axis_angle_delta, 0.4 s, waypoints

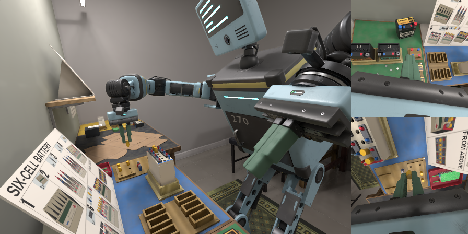R 584 -205 187, 1 0 -100, 100 1 1, 13. L 495 342 284, 69 -17 -70, -24 -97 0, 0. Base. Camera 675 485 408, -41 -88 -22, -89 44 -10

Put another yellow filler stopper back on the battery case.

right position: -7.1 6.7 0.2; rotation: 0.24 0.97 -0.07 0.3; gripper: 0.0
left position: 0.0 0.0 0.0; gripper: 0.0
base: 0.0 0.0 0.0
